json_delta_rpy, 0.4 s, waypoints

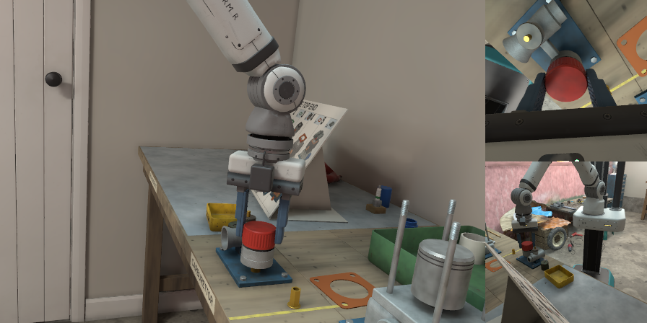R 580 -242 75, 0 0 -100, 52 -86 0, 51. Camera 123 -641 307, 70 69 -20, 71 -69 10

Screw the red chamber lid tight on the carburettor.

{"arm": {"position": {"x": 0.4, "y": -0.9, "z": -1.2}, "rotation": {"roll": 0.0, "pitch": 0.0, "yaw": 0.2}, "grip": 0.56}}
